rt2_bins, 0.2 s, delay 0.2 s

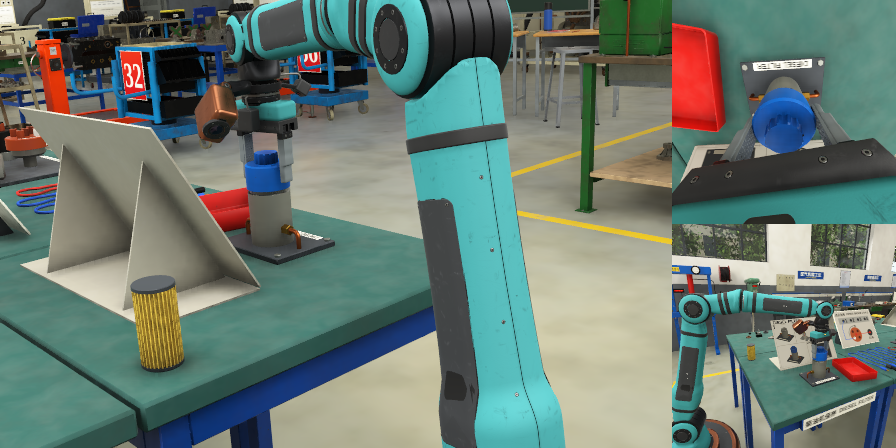R 707 -198 131, 0 -1 -100, -98 -17 0, 73. Base. Camera -379 616 423, 72 -64 -28, -67 -74 -6

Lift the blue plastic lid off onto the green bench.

0 128 128 128 128 128 170 109 128 128 128
